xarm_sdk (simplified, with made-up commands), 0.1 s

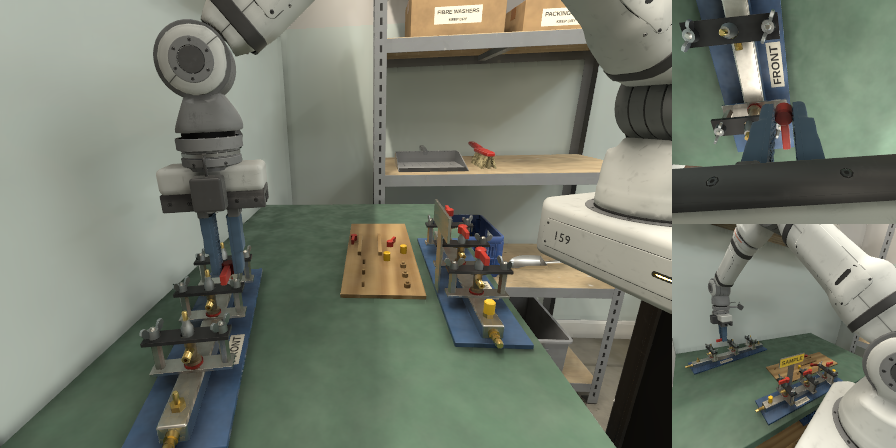R 677 -44 145, -1 0 -100, -99 15 1, 15. Base. Camera 643 373 320, -23 -92 -31, -97 25 -3
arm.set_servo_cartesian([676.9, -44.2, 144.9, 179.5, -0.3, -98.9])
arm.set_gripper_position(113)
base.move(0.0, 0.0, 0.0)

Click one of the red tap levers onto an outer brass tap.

arm.set_servo_cartesian([707.6, -22.7, 140.4, 179.8, 0.0, -98.7])
arm.set_gripper_position(1)
base.move(0.1, 0.0, 0.0)
